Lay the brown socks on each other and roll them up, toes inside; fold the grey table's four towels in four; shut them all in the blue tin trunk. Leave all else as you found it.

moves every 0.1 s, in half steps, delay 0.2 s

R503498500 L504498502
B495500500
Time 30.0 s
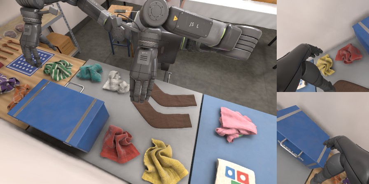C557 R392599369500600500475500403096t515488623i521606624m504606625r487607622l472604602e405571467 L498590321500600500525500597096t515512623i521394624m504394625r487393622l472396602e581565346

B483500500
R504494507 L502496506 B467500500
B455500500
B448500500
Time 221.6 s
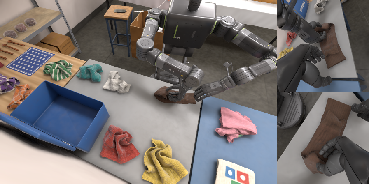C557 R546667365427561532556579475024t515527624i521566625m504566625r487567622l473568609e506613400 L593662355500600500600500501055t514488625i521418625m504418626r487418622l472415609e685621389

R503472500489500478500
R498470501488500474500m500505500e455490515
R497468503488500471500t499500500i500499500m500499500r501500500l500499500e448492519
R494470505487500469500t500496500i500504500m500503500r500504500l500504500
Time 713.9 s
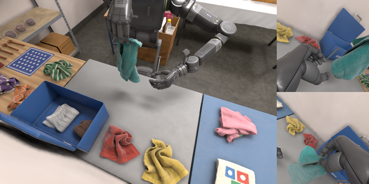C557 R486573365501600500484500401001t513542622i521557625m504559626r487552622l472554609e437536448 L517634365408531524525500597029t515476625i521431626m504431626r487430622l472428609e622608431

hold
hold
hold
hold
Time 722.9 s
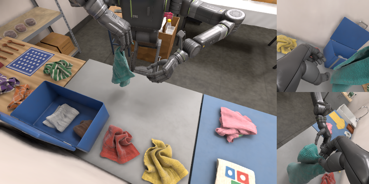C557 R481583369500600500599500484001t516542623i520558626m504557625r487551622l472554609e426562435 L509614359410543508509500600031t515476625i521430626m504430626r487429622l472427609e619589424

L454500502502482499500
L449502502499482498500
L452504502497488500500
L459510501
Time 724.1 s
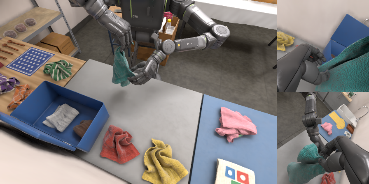C557 R481583369500600500599500484001t516542623i520558626m504557625r487551622l472554609e426562435 L487620358410544496495500600031t515476625i521430626m504430626r487429622l472427609e603603412

hold
hold
hold
Lt500494500i500506500m500505500r500505500l500505500
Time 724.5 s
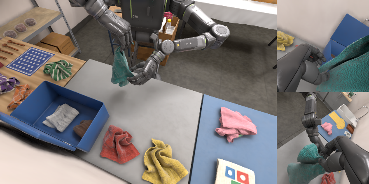C557 R481583369500600500599500484001t516542623i520558626m504557625r487551622l472554609e426562435 L487620358410544496495500600031t515476625i521430626m504430626r487429622l472427609e603602412

Li500507500m500506500r500506500
Lt500494500i500507500m500506500r500506500l500505500
Lt500495500i500507500m500506500r500506500l500505500
Lt500495500i500507500m500506500r500506500l500505500
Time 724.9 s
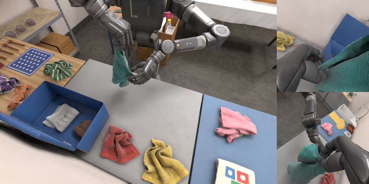C557 R481583369500600500599500484001t516542623i520558626m504557625r487551622l472554609e426562435 L487620358410544496495500600021t515471625i521436626m504435626r487434622l472432609e603602412

Lt500495499i500507499m500506499r500506500l500505500
Lt500494499i500508499m500506499r500506500l500505500
Lt500495500i500506500m500505500r500506500l500505500
Li500505499m500504500r500506500l500505500
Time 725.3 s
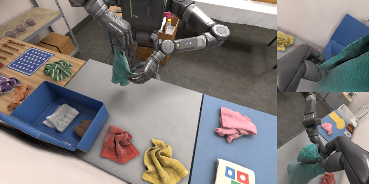C557 R481583369500600500599500484001t516542623i520558626m504557625r487551622l472554609e426562435 L487620358410544496495500600007t515465624i521445626m504442625r487442622l472438609e603602412

Lt500496500i500506498m500505500r500506500l501505500
Lt500493500m500506500r500506499l501505500
Lm500506500l500505500
Lt500493498i499503499m500502499l500506500
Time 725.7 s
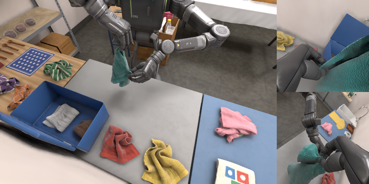C557 R481583369500600500599500484001t516542623i520558626m504557625r487551622l472554609e426562435 L487620358410544496495500600000t515463625i522449626m504447626r487449622l472444609e603602412

Lt501484494i498508497m501505497
Lt502476491i498513496m501507496
Lt503473489i498514494m501508496
hold
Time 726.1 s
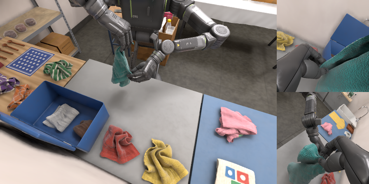C557 R481583369500600500599500484001t516542623i520558626m504557625r487551622l472554609e426562435 L487620358410544496495500600000t514462625i522449626m504449626r487452621l472451609e603602412

L498498504
hold
L500498506
hold
L498496504
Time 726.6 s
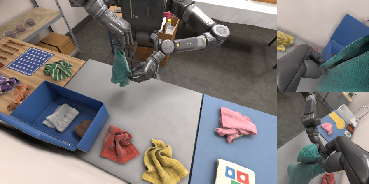C557 R481583369500600500599500484001t516542623i520558626m504557625r487551622l472554609e426562435 L487620359410544496495500600000t514461625i520449626m504449626r487452621l473451609e603602412

L498496504
hold
L498498504
hold
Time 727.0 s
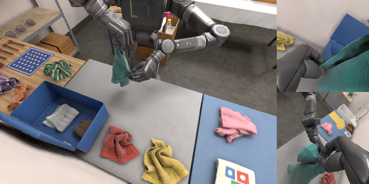C557 R481583369500600500599500484001t516542623i520558626m504557625r487551622l472554609e426562435 L487620359410544496495500600000t514461625i520449626m504449626r487452621l473451609e603602412

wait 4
R498498504 L505492503500500497500
R498500504499504498500 L515484503499502493500
R495504504499508498500 L530472498500502487500
R494506505500512500500 L540462497500504482500
R494506505500514500500 L547456496500504476500
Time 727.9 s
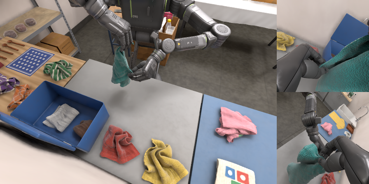C557 R481583369500600500599500483001t516542623i520558626m504557625r487551622l472554609e425562435 L488619359411546496495500600000t514461625i520449626m504449626r487452621l473451609e604601412

R494506505500514500500 L548454498502504475500
R494506505500514500500t501511495i500491496m500498498r500505500l500504500 L543456498500500476500
R494504505500514500500t500494500i500503499m500506499r500513500l498511500 L534456500500500476500
R495502504500514500500t499483502i500511500m500512500r500518500l499516500 L527460501502498477500e501458504
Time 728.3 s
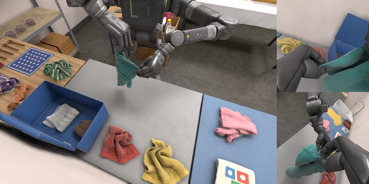C557 R480585369500600500597500474001t516542623i520558626m504557625r487551622l472554609e421563436 L498611358419558498498500600000t514461625i520449626m504449626r487452621l473451609e609589415

R494500505500514500500t499480502i500512500m500511500r501512500l500511500 L521458503500498479500e497458503
R495500507499514498500r500507500l501508500 L520458504500496479500
R495500507499514498500t500495500i500503500l502505500 L520458504500496479500
R495502507500516500500 L521460503501496480500
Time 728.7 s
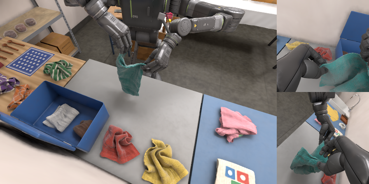C557 R479586370500600500593500464025t515528624i521568625m504568625r487568622l471568610e418563438 L505604358429570498497500600000t514461625i520449626m504449626r487452621l473451609e610581416

R494500505502518499500 L520460501501496480500
R492500507503522497500e482490516 L518458500503496479500
R485498507505526496500e479488518 L515460503505494478500
R482498510508528493500e476490521 L515462503505492478500
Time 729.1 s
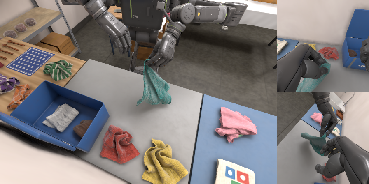C557 R479587371501600500589500454033t515523624i521571625m504571625r487571622l473573610e414562440 L510596358440580497494500600000t514461625i520449626m504449626r487452621l473451609e608574416

R478498511509532492500 L514464501505492478500
R479498510511534491500 L516462500505492478500
R479498510511534491500 L516464500507492478500
R481500511509532489500 L514466501506492479500
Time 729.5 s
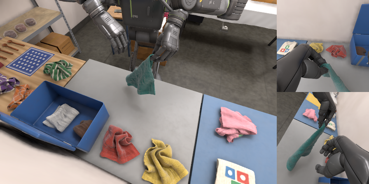C557 R476587372505600505578499437033t515523624i521571625m504571625r487571622l473573610e410560444 L514589358453588497489498599000t514461625i520449626m505449626r487452621l473451609e604567416

R481502511508532488500 L511470501506492482500
R486508512508532485500 L508476501503492485500
R491512511508530482500 L506482500502494487500
R494516508509528479500 L504486502502496490500
